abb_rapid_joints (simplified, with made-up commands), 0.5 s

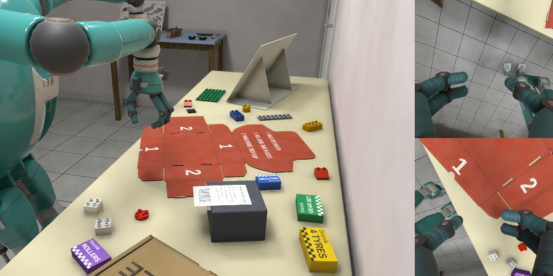R joints 83 56 -70 111 88 -86 107, 417 -134 131, -4 4 -100, 82 -57 -5, 56, tips 0 -41 141, 12 32 132, -12 32 132. L joints 14 99 -4 115 97 -84 118, 346 446 178, 0 0 -100, 0 -100 0, 54, tips 0 41 141, 12 -30 131, -12 -30 131. Torso joints 472. Base. Camera 505 -1075 498, 7 91 -40, 100 -7 1
T_ROB_R: MoveAbsJ [83.2,56.1,-69.7,111.0,88.2,-85.8,106.6], v10, fine, tool0;
T_ROB_R: g_MoveTo 55.9;
T_ROB_R: Set_thumb [0.0,-41.1,140.9];
T_ROB_R: Set_index [11.5,31.9,132.1];
T_ROB_R: Set_middle [-11.5,31.9,132.1];
T_ROB_L: MoveAbsJ [13.9,99.4,-4.4,114.7,97.4,-84.2,117.9], v10, fine, tool0;
T_ROB_L: g_MoveTo 54.2;
T_ROB_L: Set_thumb [0.0,41.0,141.0];
T_ROB_L: Set_index [11.5,-30.3,131.1];
T_ROB_L: Set_middle [-11.5,-30.3,131.1];
Set_torso [472.1];
Set_base [0.0,0.0,0.0];

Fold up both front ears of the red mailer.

T_ROB_R: MoveAbsJ [79.2,61.3,-70.2,110.6,86.0,-81.0,133.7], v100, fine, tool0;
T_ROB_R: g_MoveTo 45.8;
T_ROB_R: Set_thumb [0.0,-32.5,129.5];
T_ROB_R: Set_index [11.5,29.7,130.9];
T_ROB_R: Set_middle [-11.5,29.7,130.9];
T_ROB_L: MoveAbsJ [13.3,99.9,-3.8,114.8,97.7,-83.9,117.8], v10, fine, tool0;
T_ROB_L: g_MoveTo 46.1;
T_ROB_L: Set_thumb [0.0,32.6,129.5];
T_ROB_L: Set_index [11.5,-29.9,131.1];
T_ROB_L: Set_middle [-11.5,-29.9,131.1];
Set_torso [471.3];
Set_base [-0.2,-0.2,0.0];
